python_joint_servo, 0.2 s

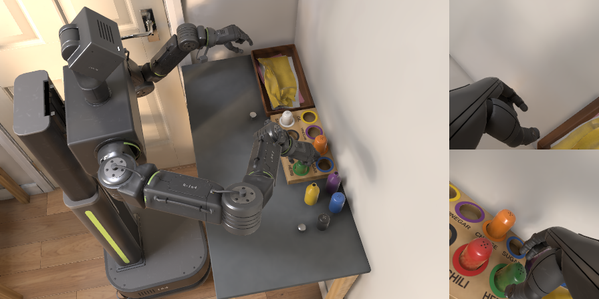R joints 95 37 -114 103 44 -64 93, 582 -139 81, 7 -1 -100, 99 -15 7, 48, tips 13 9 105, 20 70 105, 5 69 105, -8 34 55, -18 33 50. L joints 5 23 8 138 19 -67 11, 508 267 197, 62 -2 -79, -79 3 -62, 17, tips 12 -19 105, 13 -61 106, 5 -36 62, -8 -34 55, -18 -33 50. Torso joints 686. Base. Camera 257 -789 1311, 7 52 -85, 97 -23 -6
right.servo_j([1.655, 0.638, -1.984, 1.799, 0.773, -1.119, 1.623])
right.gripper.move(0.048)
right.move_thumb(0.013, 0.009, 0.105)
right.move_index(0.020, 0.070, 0.105)
right.move_middle(0.005, 0.069, 0.105)
right.move_ring(-0.008, 0.034, 0.055)
right.move_little(-0.018, 0.033, 0.050)
left.servo_j([0.080, 0.400, 0.144, 2.401, 0.330, -1.162, 0.189])
left.gripper.move(0.017)
left.move_thumb(0.012, -0.019, 0.105)
left.move_index(0.013, -0.061, 0.106)
left.move_middle(0.005, -0.036, 0.062)
left.move_ring(-0.008, -0.034, 0.055)
left.move_little(-0.018, -0.033, 0.050)
torso.move(0.686)
base.move(0.000, 0.000, 0.000)

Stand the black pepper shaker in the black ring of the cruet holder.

right.servo_j([1.731, 0.717, -1.968, 1.892, 0.822, -1.156, 1.583])
right.move_thumb(0.013, 0.008, 0.105)
left.servo_j([0.080, 0.399, 0.144, 2.402, 0.329, -1.162, 0.189])
left.move_index(0.012, -0.062, 0.106)
left.move_little(-0.018, -0.033, 0.049)
